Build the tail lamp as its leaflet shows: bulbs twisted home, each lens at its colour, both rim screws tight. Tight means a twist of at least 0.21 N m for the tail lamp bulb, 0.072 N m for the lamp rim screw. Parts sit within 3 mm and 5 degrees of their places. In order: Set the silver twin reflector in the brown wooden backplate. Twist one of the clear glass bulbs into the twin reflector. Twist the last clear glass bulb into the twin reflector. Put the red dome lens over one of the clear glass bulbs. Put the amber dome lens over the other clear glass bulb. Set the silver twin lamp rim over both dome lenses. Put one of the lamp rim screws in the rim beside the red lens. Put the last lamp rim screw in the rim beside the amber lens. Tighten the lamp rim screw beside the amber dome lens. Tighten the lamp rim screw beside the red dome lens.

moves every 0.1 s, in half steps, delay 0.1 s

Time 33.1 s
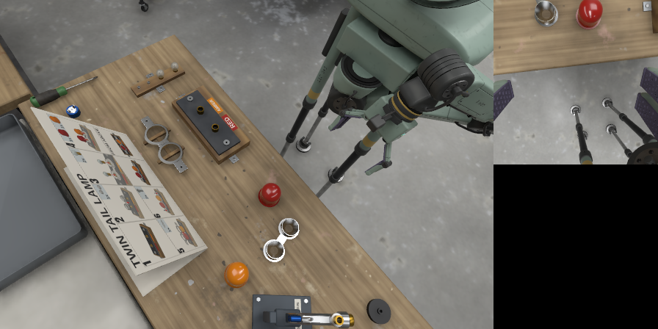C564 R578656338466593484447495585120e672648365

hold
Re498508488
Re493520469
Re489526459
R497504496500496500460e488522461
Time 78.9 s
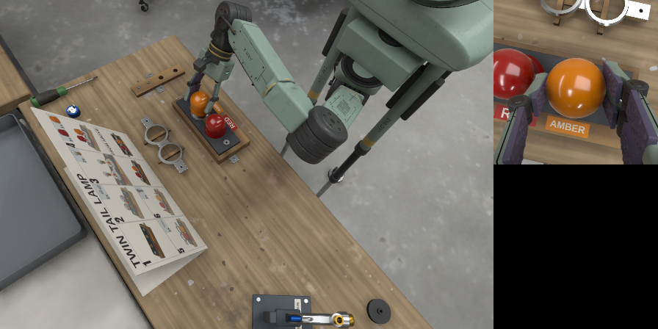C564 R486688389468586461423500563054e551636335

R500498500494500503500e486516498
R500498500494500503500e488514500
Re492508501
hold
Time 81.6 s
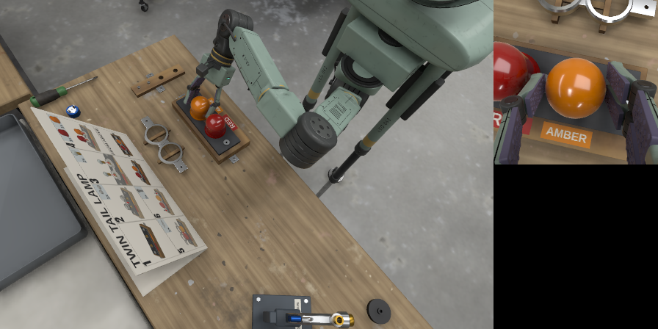C564 R485694389465583457423500563063e547641334

R508452509
R508422513500502498500
R504414510499508494513
R474438490496532478500e500498502
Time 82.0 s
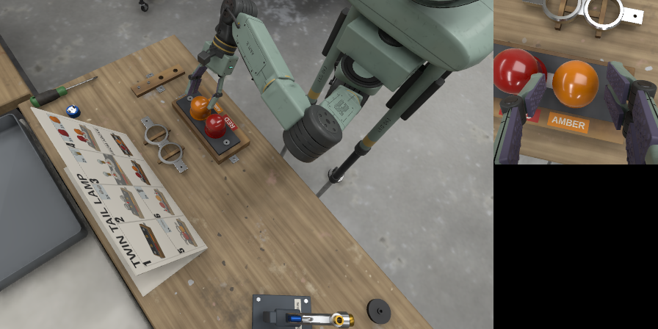C564 R487682391465584458423501564063e548637335

R442474465496556462500e488530490
R423504450497568456500e479548485
R420516446497574456500
R429522449499578460500
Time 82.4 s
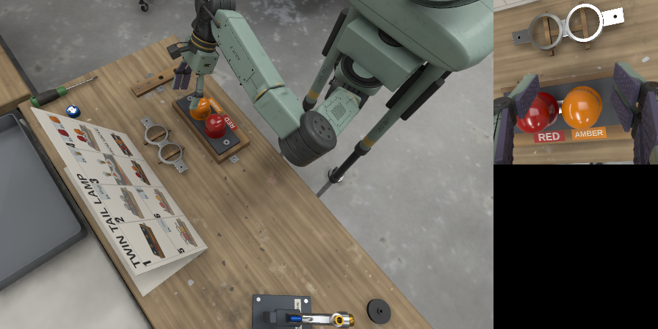C564 R475677383474591468458519589076e547640334

R441526451502578463500
R455530451505580467500
R469530457507578470500e497518494
R479530457510580474500e503514491
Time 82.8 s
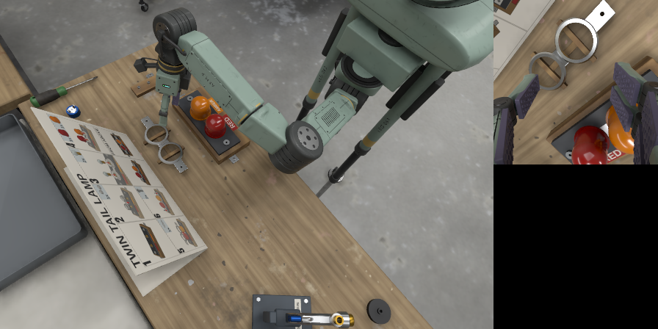C564 R463684372488598484525518595076e542650333

R487532460512580476500e505512491
R494538463515576479500e505514491
R497538470514564484500
R499538482509540492500
